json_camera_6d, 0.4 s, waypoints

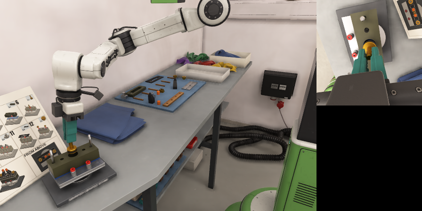R -275 98 722, -10 94 32, -65 -31 69, 11. Base. Camera 1397, -3 -91 -42
{"arm": {"position": [-0.275, 0.098, 0.722], "rotation": [-0.751, 0.138, -0.646, -0.652, -0.306, 0.693], "gripper": 0.011}, "base": [0.000, 0.000, 0.000]}

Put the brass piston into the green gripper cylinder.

{"arm": {"position": [-0.274, 0.109, 0.728], "rotation": [-0.751, 0.138, -0.646, -0.652, -0.306, 0.693], "gripper": 0.000}, "base": [0.000, 0.000, 0.000]}
